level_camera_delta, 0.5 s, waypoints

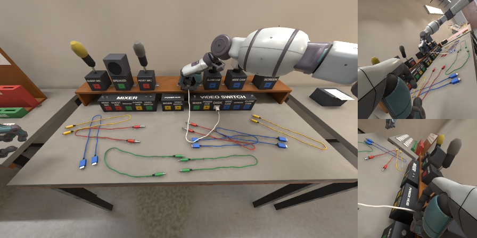R 51 350 591, -8 99 13, -98 -10 18, 0, tips 27 45 133, 29 65 136, 9 55 84. L -569 368 243, 39 86 32, -67 50 -54, 14, tips 24 -34 133, 26 -82 136, 8 -54 93. Base. Head 0 45. Camera 480, 0 70 71, 100 0 0

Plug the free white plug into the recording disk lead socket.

R503499513500501500501t499513494i501490493m500500498 L500502503500500500500t500500500i500500500m500501500 B500500500
